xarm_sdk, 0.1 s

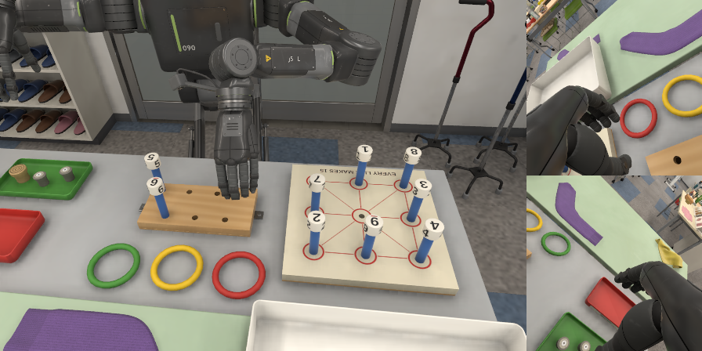R 410 -336 303, 0 0 -100, 100 0 0, 96, tips 15 -12 123, 21 106 124, 4 106 125, -13 107 122, -28 104 102. L 605 98 173, 0 0 -100, -100 2 0, 45, tips 14 -17 124, 21 -77 126, 4 -78 125, -12 -78 122, -27 -80 109. Camera 1120 171 661, -74 -2 -68, 1 100 -4
right.set_servo_cartesian([409.8, -335.6, 302.7, -179.9, 0.0, 90.0])
right.set_gripper_position(850)
right.move_thumb(15.0, -12.0, 123.1)
right.move_index(21.1, 105.6, 124.2)
right.move_middle(3.9, 106.3, 125.3)
right.move_ring(-12.5, 106.7, 121.6)
right.move_little(-28.1, 104.3, 102.2)
left.set_servo_cartesian([605.2, 98.3, 173.4, -179.8, 0.2, -91.2])
left.set_gripper_position(400)
left.move_thumb(13.5, -17.3, 124.3)
left.move_index(20.7, -77.3, 125.7)
left.move_middle(4.2, -77.7, 125.0)
left.move_ring(-12.4, -78.3, 121.6)
left.move_little(-27.5, -79.9, 109.2)

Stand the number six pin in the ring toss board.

right.set_servo_cartesian([409.6, -335.5, 302.3, -179.9, 0.0, 90.0])
left.set_servo_cartesian([588.4, 42.6, 172.3, -180.0, -0.1, -90.7])
left.set_gripper_position(402)
left.move_thumb(13.2, -17.2, 123.9)
left.move_middle(4.6, -78.1, 125.1)
left.move_ring(-12.4, -78.1, 121.6)
left.move_little(-27.6, -79.5, 109.1)
